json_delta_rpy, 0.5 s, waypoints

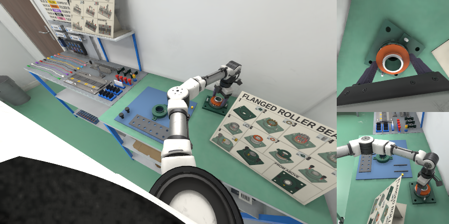R 886 -29 909, 0 0 -100, -72 -70 0, 88. Base. Head 26 50. Camera 239 34 1438, 58 28 -77, 44 -90 0

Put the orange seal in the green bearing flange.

{"arm": {"position": {"x": -0.1, "y": -0.2, "z": -8.9}, "rotation": {"roll": 0.1, "pitch": 0.0, "yaw": 0.0}, "grip": 0.74}, "base": {"forward": -0.2, "left": 0.1, "turn_left": 0.0}, "head": {"pan": -0.1, "tilt": -0.1}}
